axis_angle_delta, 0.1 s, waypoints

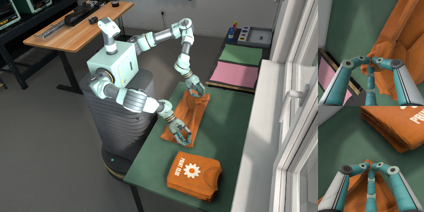R 568 -219 30, 64 -23 -73, -74 -43 -51, 1, tips 0 -11 145, 6 4 144, -6 5 144. L 538 130 89, 52 -1 -86, -45 -85 -26, 4, tips 0 11 144, 8 -5 144, -8 -5 144. Base. Camera 842 -1000 1094, -35 64 -68, 91 40 -9

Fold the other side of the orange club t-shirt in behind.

right position: 0.2 0.0 0.1; rotation: -0.04 1.00 0.02 1.2; gripper: 0.0; thumb: 0.0 0.6 -0.3; index: -0.5 -0.4 -0.3; middle: 0.5 -0.5 -0.3
left position: 2.2 -0.2 1.2; rotation: -0.17 0.99 0.01 1.6; gripper: 0.0; thumb: 0.0 -1.3 -0.8; index: -1.8 1.0 -1.3; middle: 1.7 1.0 -1.3
base: 0.0 0.0 0.0
